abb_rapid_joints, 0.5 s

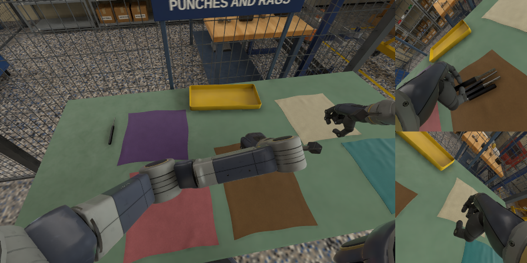R joints 75 55 -52 81 58 -80 -21, 502 -480 961, -1 1 -100, 99 11 -1, 13, tips 17 27 107, 17 67 107, 7 43 74, -10 41 66, -22 39 59. L joints -34 53 -51 70 2 -102 81, 419 -198 916, 0 0 -100, -99 -11 0, 2, tips 17 -33 107, 19 -57 108, 6 -44 64, -10 -42 57, -22 -41 52. Torso joints 600. Base. Head 0 52. Camera 108 -4 1454, 61 0 -79, 0 -100 0
T_ROB_R: MoveAbsJ [74.5,54.7,-51.8,80.7,58.5,-79.7,-21.2], vmax, fine, tool0;
T_ROB_R: g_MoveTo 12.7;
T_ROB_R: Set_thumb [17.1,27.3,106.7];
T_ROB_R: Set_index [17.4,66.6,107.5];
T_ROB_R: Set_middle [6.6,43.3,73.8];
T_ROB_R: Set_ring [-9.9,40.5,66.2];
T_ROB_R: Set_little [-21.5,39.5,59.3];
T_ROB_L: MoveAbsJ [-34.1,53.2,-51.2,69.7,2.2,-101.6,80.5], vmax, fine, tool0;
T_ROB_L: g_MoveTo 2.2;
T_ROB_L: Set_thumb [16.9,-33.4,107.4];
T_ROB_L: Set_index [19.0,-56.9,107.8];
T_ROB_L: Set_middle [6.2,-44.4,64.5];
T_ROB_L: Set_ring [-10.0,-42.4,57.3];
T_ROB_L: Set_little [-21.7,-40.9,52.0];
Set_torso [599.9];
Set_base [0.0,0.0,0.0];
Set_head [-0.1,52.1];

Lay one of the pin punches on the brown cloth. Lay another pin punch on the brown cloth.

T_ROB_R: g_MoveTo 12.8;
T_ROB_R: Set_thumb [17.0,27.1,106.7];
T_ROB_R: Set_index [17.4,66.7,107.4];
T_ROB_R: Set_middle [6.7,43.3,73.4];
T_ROB_R: Set_ring [-9.9,40.6,66.4];
T_ROB_R: Set_little [-21.3,39.5,59.3];
T_ROB_L: MoveAbsJ [-34.6,51.1,-51.8,67.5,1.0,-98.2,82.0], vmax, fine, tool0;
T_ROB_L: g_MoveTo 0.1;
T_ROB_L: Set_thumb [16.5,-37.6,105.6];
T_ROB_L: Set_index [19.4,-52.3,105.3];
T_ROB_L: Set_middle [6.2,-44.5,64.5];
T_ROB_L: Set_ring [-9.7,-42.8,57.0];
T_ROB_L: Set_little [-21.1,-40.1,52.6];
Set_base [-0.2,-0.1,0.0];
